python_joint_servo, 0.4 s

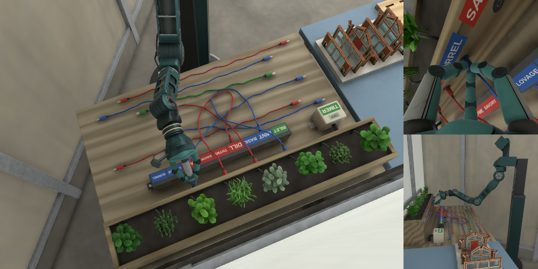R joints -2 31 84 -138 37 -37, 731 113 132, 65 31 -70, -63 -31 -72, 4, tips 0 -15 153, 7 4 152, -7 4 151. Torso joints 586. Base. Camera 938 197 1057, -36 -6 -93, -6 100 -4
arm.servo_j([-0.041, 0.537, 1.464, -2.414, 0.643, -0.652])
arm.gripper.move(0.004)
arm.move_thumb(0.000, -0.015, 0.153)
arm.move_index(0.007, 0.004, 0.152)
arm.move_middle(-0.007, 0.004, 0.151)
torso.move(0.586)
base.move(0.000, 0.000, 0.000)

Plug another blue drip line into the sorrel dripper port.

arm.servo_j([-0.044, 0.551, 1.451, -2.421, 0.644, -0.647])
arm.gripper.move(0.024)
arm.move_thumb(0.000, -0.018, 0.153)
arm.move_index(0.019, 0.010, 0.153)
arm.move_middle(-0.019, 0.010, 0.153)
